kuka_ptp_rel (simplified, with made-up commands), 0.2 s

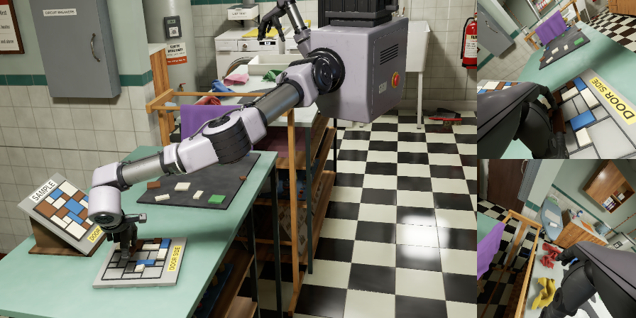R joints 65 23 87 23 -115 -2, 612 -425 402, 0 0 -100, 100 0 0, 96, tips 15 -12 123, 26 105 124, 5 106 125, -16 106 122, -40 102 103. L joints -14 80 62 127 -69 -90, 321 684 52, -1 0 -100, -68 73 1, 25, tips 15 -20 108, 23 -75 110, 5 -45 63, -12 -43 56, -28 -40 51. Torso joints 789. Base. Camera -649 1376 783, 59 -71 -39, -79 -61 -7

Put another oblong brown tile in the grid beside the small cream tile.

L: GRIP(9.8)
SET_base({forward 8.0, left 6.9, turn_left 1.06})
